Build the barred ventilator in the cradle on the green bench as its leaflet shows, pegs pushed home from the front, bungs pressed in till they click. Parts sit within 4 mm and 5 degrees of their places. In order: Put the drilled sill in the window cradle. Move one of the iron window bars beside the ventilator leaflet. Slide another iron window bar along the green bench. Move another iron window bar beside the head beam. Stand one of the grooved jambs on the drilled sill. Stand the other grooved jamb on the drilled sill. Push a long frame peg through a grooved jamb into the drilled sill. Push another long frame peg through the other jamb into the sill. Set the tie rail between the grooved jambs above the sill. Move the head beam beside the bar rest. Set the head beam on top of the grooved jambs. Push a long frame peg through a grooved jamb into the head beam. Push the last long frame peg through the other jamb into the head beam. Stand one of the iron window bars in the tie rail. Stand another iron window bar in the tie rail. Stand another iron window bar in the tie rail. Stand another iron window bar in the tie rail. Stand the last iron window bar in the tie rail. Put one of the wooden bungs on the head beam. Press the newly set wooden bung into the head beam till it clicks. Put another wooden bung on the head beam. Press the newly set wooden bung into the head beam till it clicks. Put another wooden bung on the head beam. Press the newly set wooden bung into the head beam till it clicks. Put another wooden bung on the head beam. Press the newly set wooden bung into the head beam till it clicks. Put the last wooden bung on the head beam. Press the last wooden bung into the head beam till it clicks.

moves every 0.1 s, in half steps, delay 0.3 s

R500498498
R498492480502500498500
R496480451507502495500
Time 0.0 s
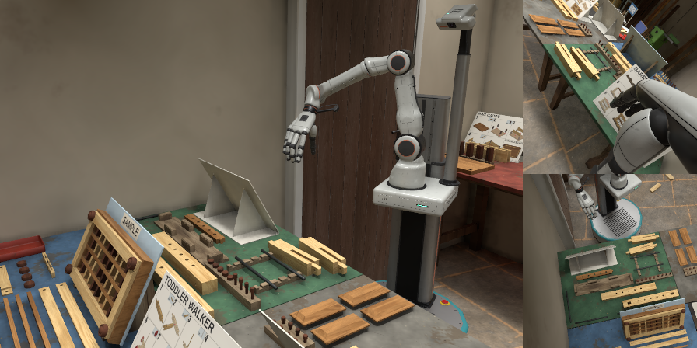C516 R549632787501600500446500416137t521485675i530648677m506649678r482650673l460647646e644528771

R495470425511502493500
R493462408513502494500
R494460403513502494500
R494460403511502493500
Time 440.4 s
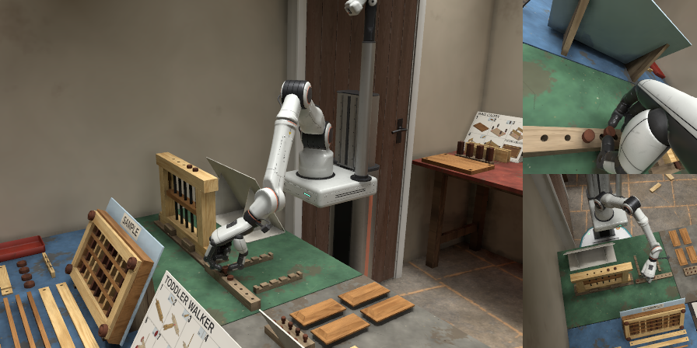C516 R467690625491600501401491495007t524545654i525584657m509562597r486558586l469557578e530550693

R443414521504510502500
R438418527504510500500
R436418528504510500500
R438420531504510500500
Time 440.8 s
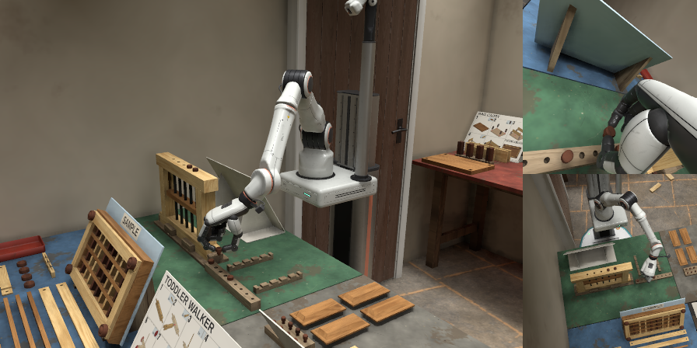C516 R460672626489599501401489499007t524545654i525584657m509562597r486558586l469557578e531541700

R439422535502510500500
R438424543500510500500
R442426549500510500500
R447428558500510498500
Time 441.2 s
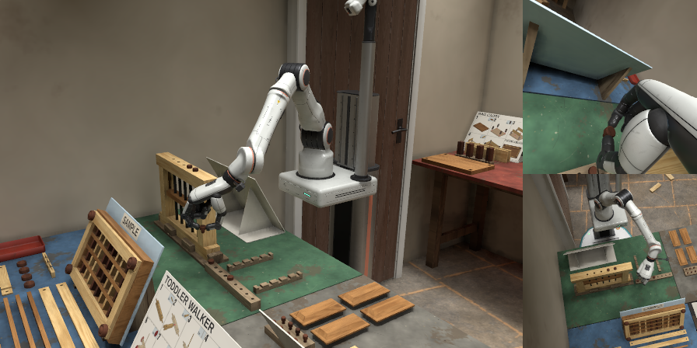C516 R447655632489599505401489506007t524545654i525584657m509562597r486558586l469557578e529536707

R450432564498510498500
R455436571498512498500
R460440578498512498500
R468444583498512500500
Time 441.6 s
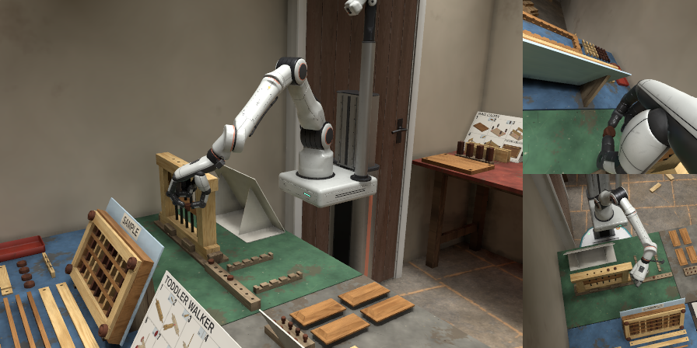C516 R434639642491599505401490514007t524545654i525584657m509562597r486558586l469557578e527531716

R473448589498512500500
R479452592498512498500
R486458595498512498500
R492460598498514498500
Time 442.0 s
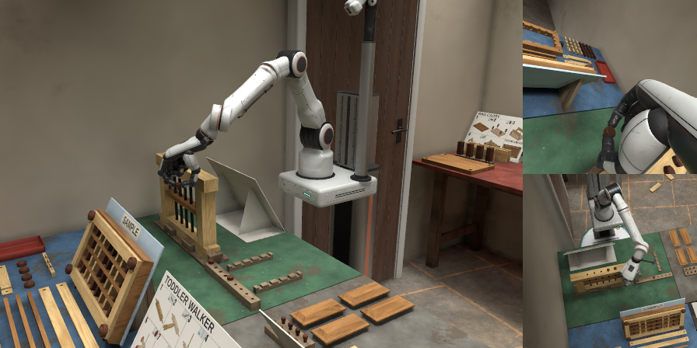C516 R425626659492600503403492522007t524545654i525584657m509562597r486558586l469557578e527525726

R496466598500514498500
R500470599502512500500
R504472601504514500500
R504480601504514502500
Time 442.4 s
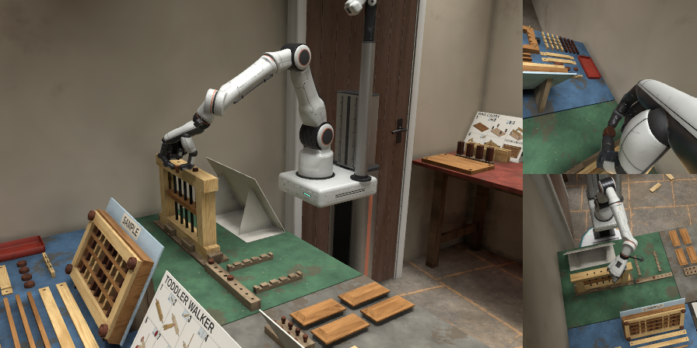C516 R422617679494600501405494532007t524545654i525584657m509562597r486558586l469557578e532520737

R504494597504514502500t501502499m500500499
R505514577504510500500
R505532545504506500500
R504534521504504500500
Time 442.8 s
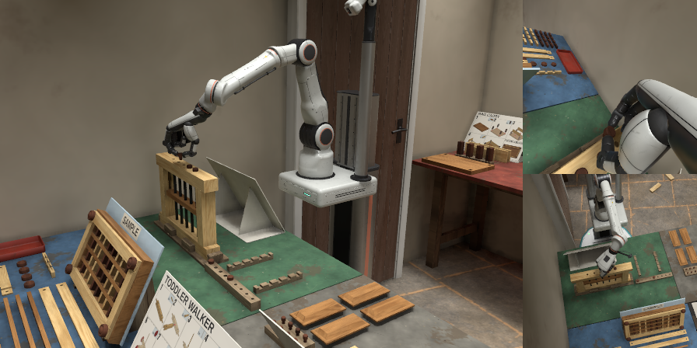C516 R422611701493600502409493541007t524545654i525584657m509562597r486558586l469557578e539516747

R501516506
hold
hold
hold
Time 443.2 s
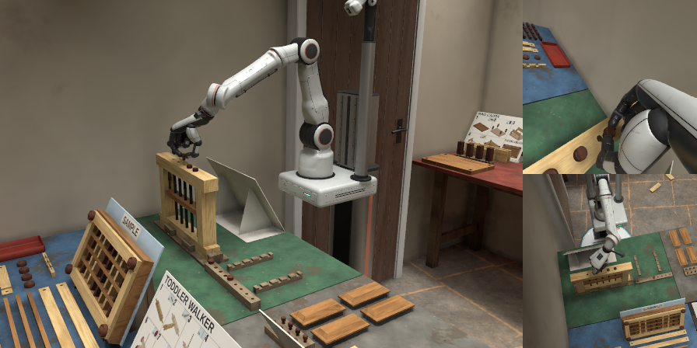C516 R423616712493600504411492546007t525545654i525584657m509562597r486558586l469557578e541515750

R502504500
R502510498
R502512498
R500510498
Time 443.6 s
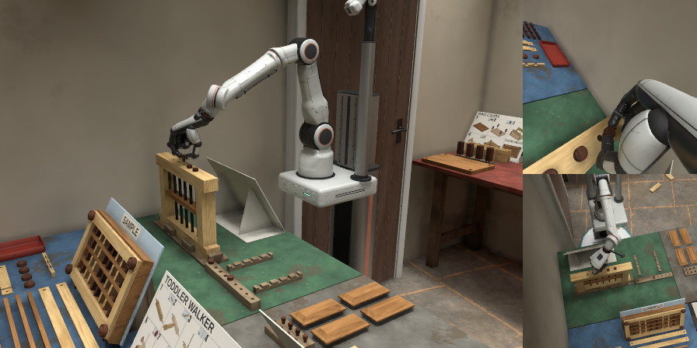C516 R423617712493600505411492546007t525545654i525584657m509562596r486558586l469557578e540515749

R502508500
R502506502
R502504502
R502502502
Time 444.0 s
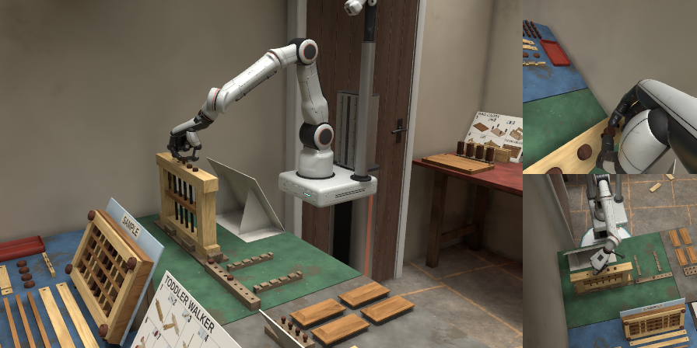C516 R423619712493600505411492546007t525545654i525584657m509562596r486558586l469557578e539516749

hold
hold
hold
R500500500t501505499i501495498
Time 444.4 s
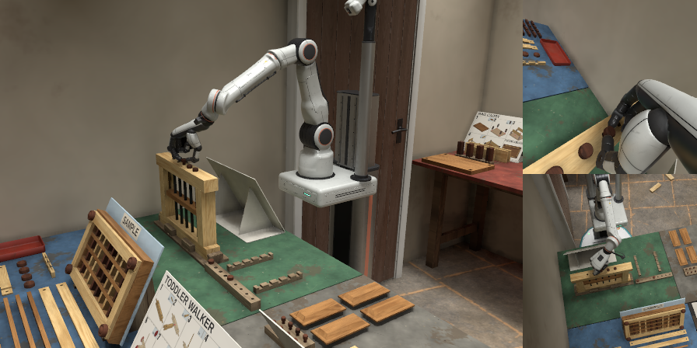C516 R423621712493600505411492546007t525545654i525584657m509562596r486558586l469557578e539516748

R500502500t501509498i501492497m500500499r500501498l501500499
R502506502t502511496i502490495m500501496r500501497l501501497
R502508502m500500496r500501496
R502510502t501510496i502489495m500500496r499501496l500501497
R502512502m500501497l500501497
R502516502r499502498
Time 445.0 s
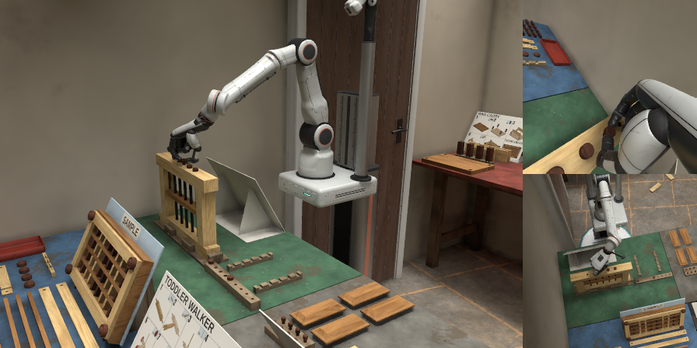C516 R423621712493600505411491546006t525546654i525584656m509563595r486559584l470558577e539516748

R502518502502500500500
hold
hold
R502504502t501507498i501492497m500500499r500500499
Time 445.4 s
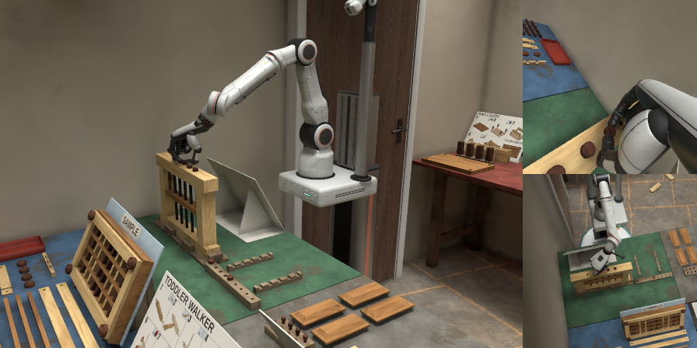C516 R423623712493600504411491546006t525547653i526583656m509564590r485560580l469559573e538516748

R502498502t500502499i500497499
Rt500499500i500501500m500500501r499500500
R502496502m500500501r500500501
R504484500t500499500i500502500
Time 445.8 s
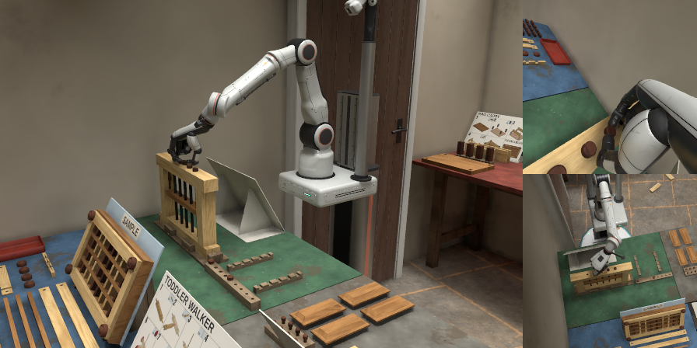C516 R423623712492600505411491546006t525546653i525583656m509564590r485561580l469559573e538516748

R504472500498500500500t500498500i500502500
R502472502495500491500t500497500i500503499
R500480504492500483500t500498500i499504500m500499505r500499502l501498503
R498490504494500487500t500500501m500499508r500500505l501496504
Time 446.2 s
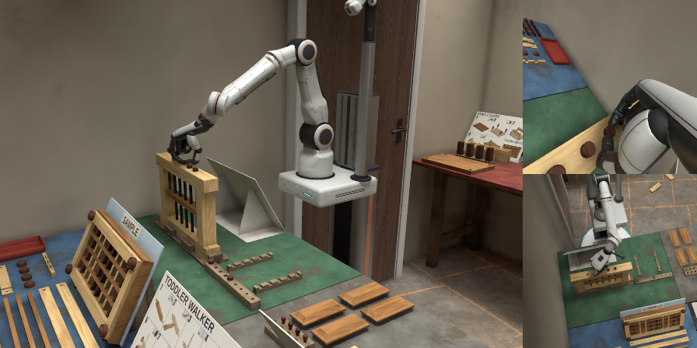C516 R423622712493600505412491546009t525545654i525586656m509564590r486561580l469559573e538516748

R500496502t500500501m500500508r500498508l501498507
Rm500499508r500499506
Ri500501500m500498506l500500503
Rt499504500i500498500m499499505r500498505l500499505
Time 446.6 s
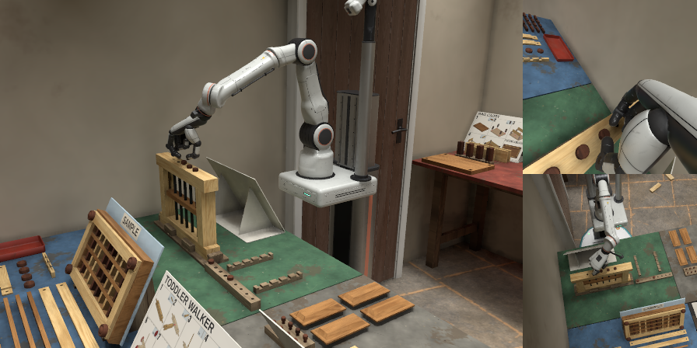C516 R423617712500600501411500546013t525542654i525590656m509563595r486560583l469557575e538516749

Rt500505500i501495500
Rl501500503
Rt500503500i500495500m500501501r500500501
Ri500495500
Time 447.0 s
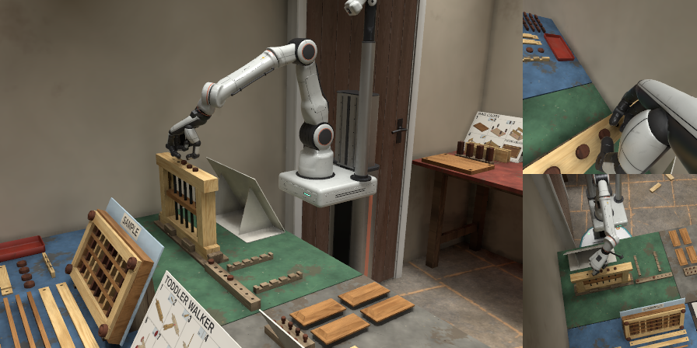C516 R423617712501600501411500546011t525543654i525590656m509561604r486558591l469555582e538516749

Rt500502500i500495500
Rt500503500i501495500
Rt500503500i501495500
Rt500504500i501495500
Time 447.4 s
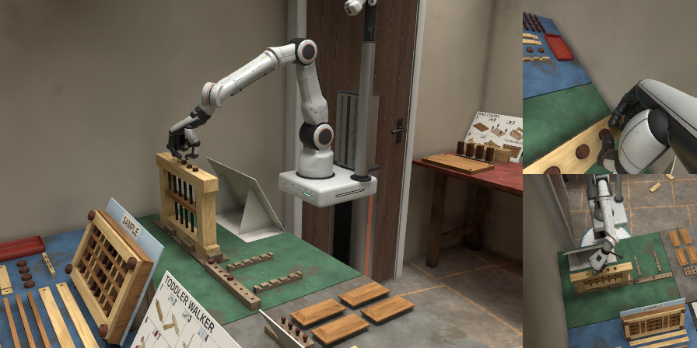C516 R423617712501600501411500546004t524548654i525585657m509562605r486557594l470555585e538516749

Rt500504500i500495500
Rt500504500i500495500
Rt500504500
Rt500504500
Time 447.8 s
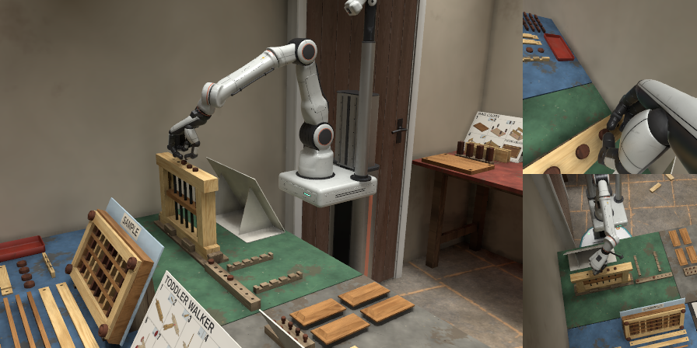C516 R423617712501600501411500546000t524552655i526579657m509562605r486557594l470555585e538516749

R502504502t500504500
R502510502t500502499i500496498m500500499r500500499l500500499
R500512502m500500496r500501497l500501497
R502514500m500500495r500500496l501500496
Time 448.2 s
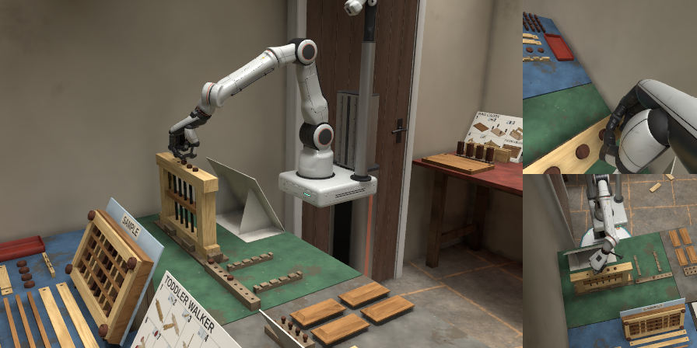C516 R423617712501600501411500546000t524556655i526575658m509562605r486557594l470555585e538516749

R502518500i501498499m500500495r500500496l501501496
R504524500t501506498i501495498m500500496r500501496
R504528502t501509496i501491496m500500496r500501496l500501497
R504532502t502510496i502490496m500500496r500501496l500501497
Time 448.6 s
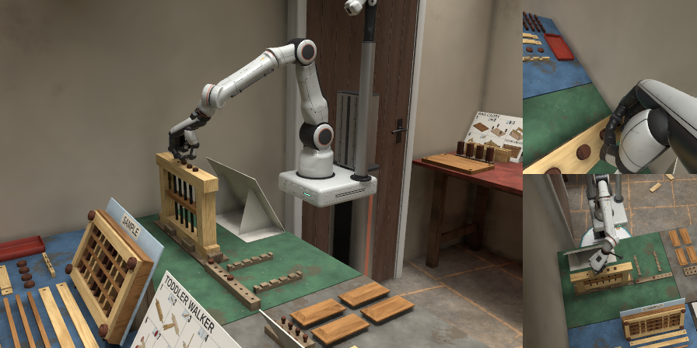C516 R423619712500600501411500546000t524556654i527574656m509562602r486557591l470556582e538516749

R504530502i502491496m500500496r500501496l501501497
Rm500500496r499501496l501501497
Rm500500496r499501496l500501497
Rm500501497l500501497
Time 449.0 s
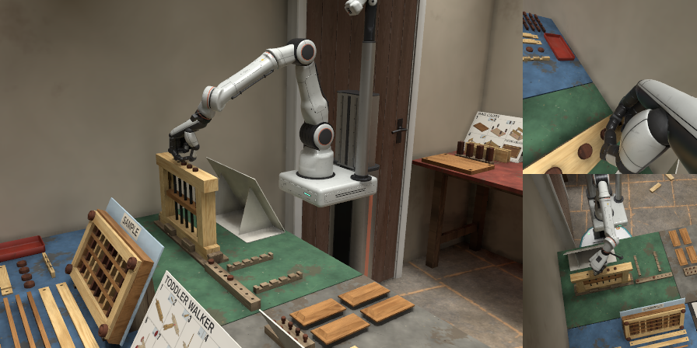C516 R423621712500600500411499546000t524557653i527573654m509562596r486558586l470557578e537516748

Rm500501497r500502498l500501498
Rm500502498r500502498
R504520498t501509497m500501499
R504508498t501503499i500498499m500499503r500499502l501499502
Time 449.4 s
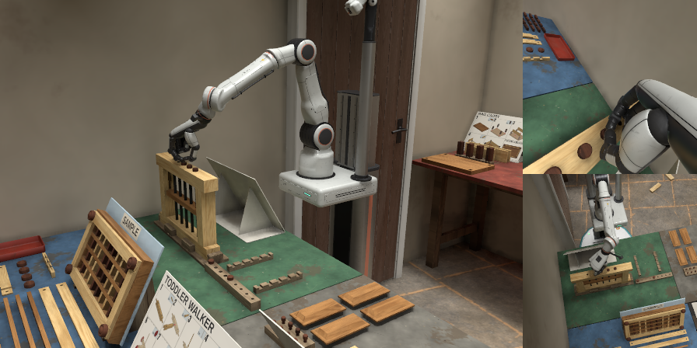C516 R423621712499600500411499546000t525557653i528573654m509562591r486559581l469559573e537516748

R502492498t500492502i498510502m500497510r500499506l502497508
R502462498t500484504i497518502m500499510r500497512l501498506
R501436492500498500500t499485501i497517501m500500509l501498508
R499444462498494500500t500491500m500500507r500499506l500499506
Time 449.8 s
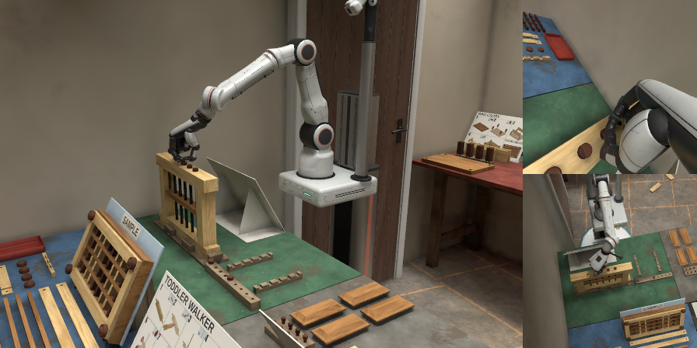C516 R423621712500600500411500546000t524557653i528573655m509563590r486560580l469559573e537516748

R497470427498490498500t500497499i499503500r500500503l500499503
R497500407500488498500l500500502
R498520401500486500500
R500530401500488502500
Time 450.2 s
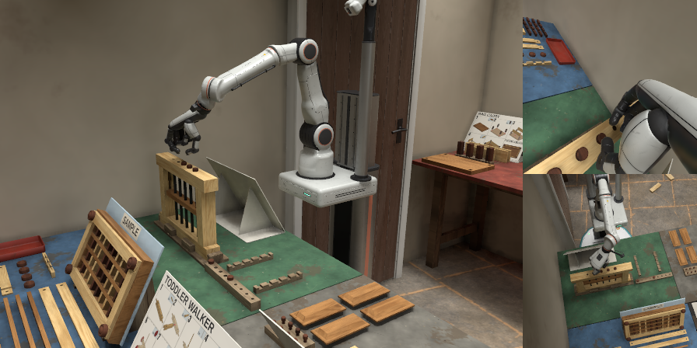C516 R423611708500600500410500544014t524542655i525592656m509562603r486557592l470556583e539515749

R500530403498488502500
R502532403498488502500
R505534406498490502500
R513538407500490502500
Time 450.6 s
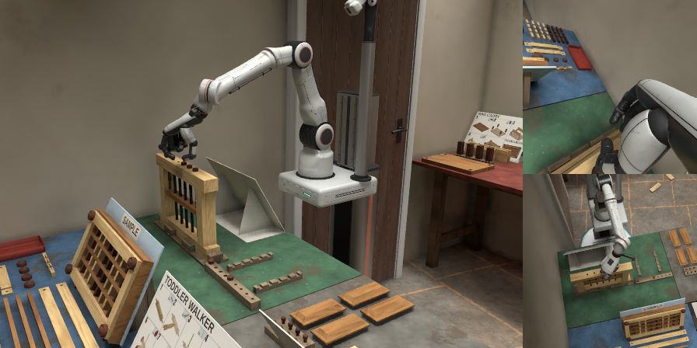C516 R422614687501600501407500536015t524541655i524592656m509561605r486557594l470556585e532519740

R519542412500490504500
R526550417500490504500
R531554425500490504500
R539560430500488504500
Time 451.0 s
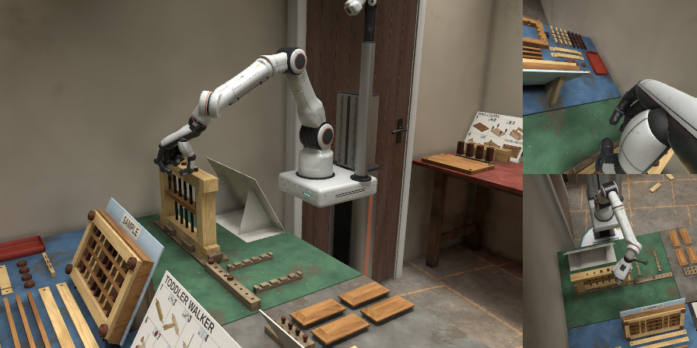C516 R423621666500600502404500528015t524541655i524592656m509561605r486557594l470556585e526524729

R546562433500488504500
R550564440500490504500
R553566446498490504500
R558568451498490504500
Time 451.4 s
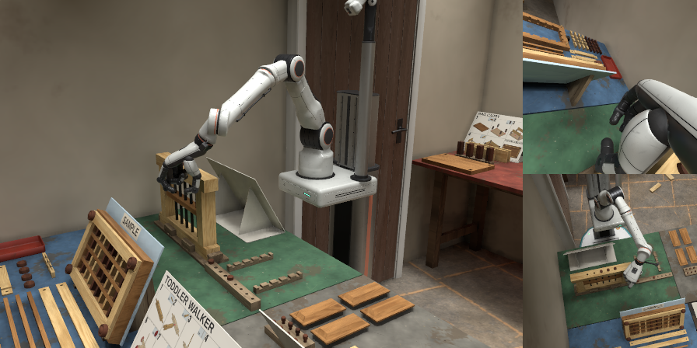C516 R431635646497600504402496519015t524541655i524592656m509561605r486557594l470556585e525531716

R560568455498490504500
R562568457498490502500
R565570462498490502500
R565568466498490502500
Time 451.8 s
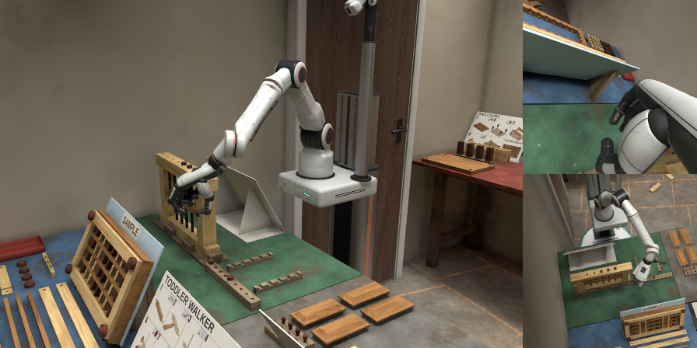C516 R441648635494600504401494513015t524541655i524592656m509561605r486557594l470556585e526535710

R567568466498490502500
R564568468498490502500
R562572471498490502500
R555574477498490500500
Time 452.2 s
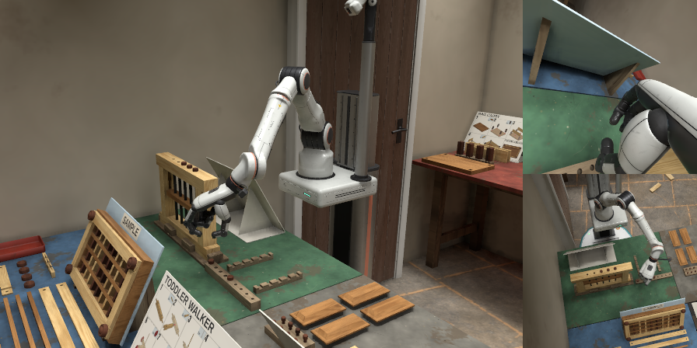C516 R456666625492600503400492505015t524541655i524592656m509561605r486557594l470556585e530542700

R547574481496492500500
R529564489496494500500
R515550496
R504524500
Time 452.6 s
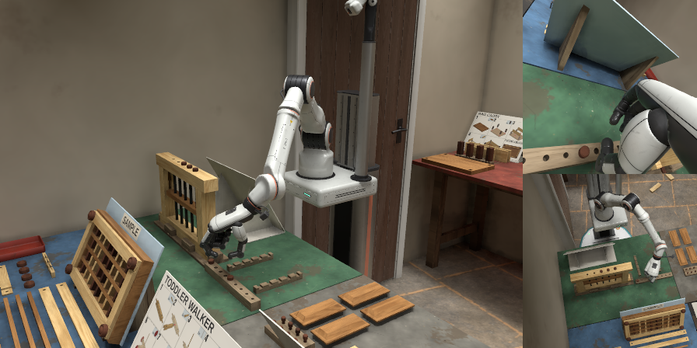C516 R468680619491600502400491498015t524541655i524592656m509561605r486557594l470556585e533547694

hold
R500496502
hold
R500500502
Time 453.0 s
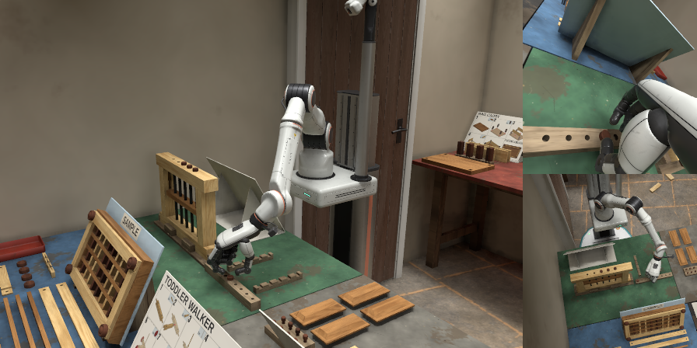C516 R472691617491600501401491495015t524541655i524592656m509561605r486557594l470556585e533554689

R500508504
R499520506
R500524504
R500518504500500500500
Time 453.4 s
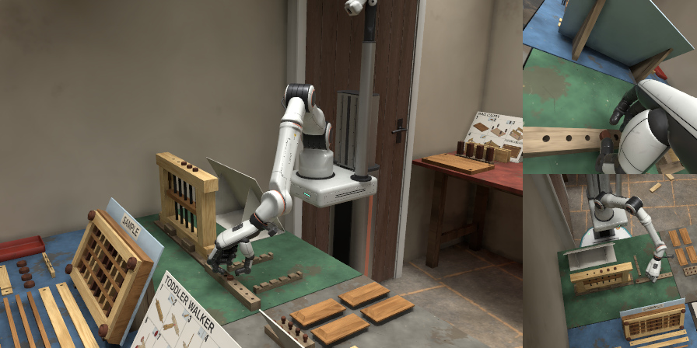C516 R472691617491600500400491495015t524541655i524592656m509561605r486557594l470556585e533553689

R500508502
R500502502500500500500
hold
hold
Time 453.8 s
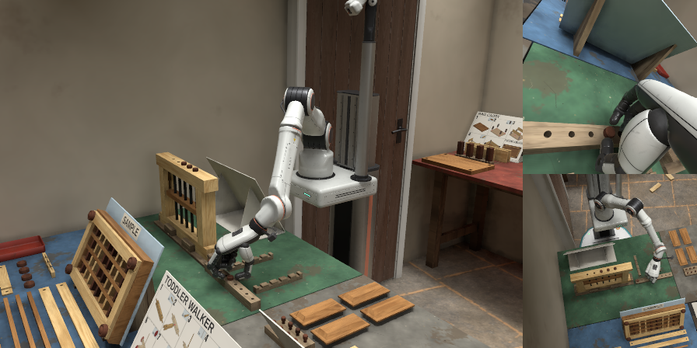C516 R472696617491600500400491495015t524541655i524592656m509561605r486557594l470556585e532556688

Rt501505500i501495500
hold
Ri500495500
Ri500495500
Rt500501501i501495500
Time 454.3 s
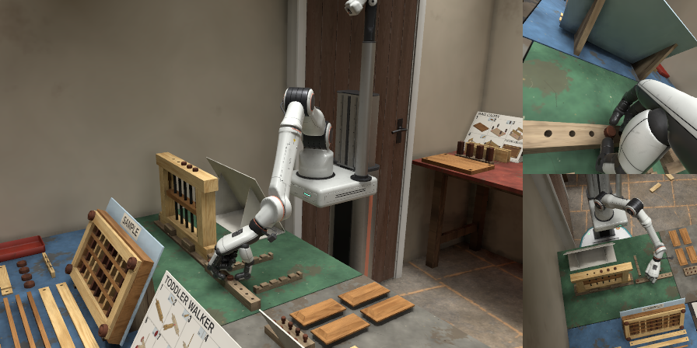C516 R472696617492600500400492495012t524542654i525590656m509561605r486557594l470556585e532557687

Rt500497501i500499500
Rt500499500i500499499m500500498r500500498l500500498
Rm500500496r500500496l501500496
R502496504t500502500i500497499m500500495r500500496
